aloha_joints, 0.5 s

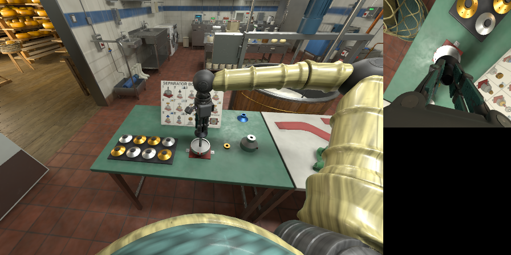R joints 117 55 68 124 104 83 -23, 598 -208 199, -1 0 -100, 100 -2 -1, 21. Torso joints 598. Head -16 42. Camera 130 -24 653, 71 -20 -68, -28 -96 0
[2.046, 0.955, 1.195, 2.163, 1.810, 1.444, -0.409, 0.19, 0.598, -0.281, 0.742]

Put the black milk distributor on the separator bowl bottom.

[2.039, 0.954, 1.188, 2.166, 1.799, 1.434, -0.406, 0.11, 0.598, -0.280, 0.742]
